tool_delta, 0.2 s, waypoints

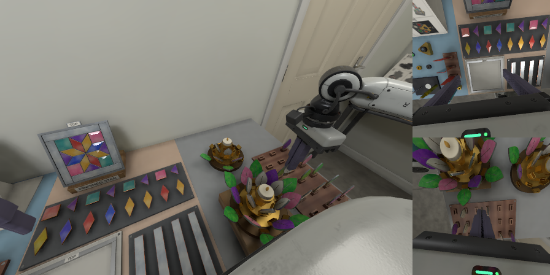R 276 363 279, 1 100 -4, -17 4 98, 2. L -366 260 47, 0 100 0, 90 0 45, 128. Base. Camera 479, 0 66 75, 100 0 0

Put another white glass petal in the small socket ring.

R527537488506502534498 L500500500 B500500500
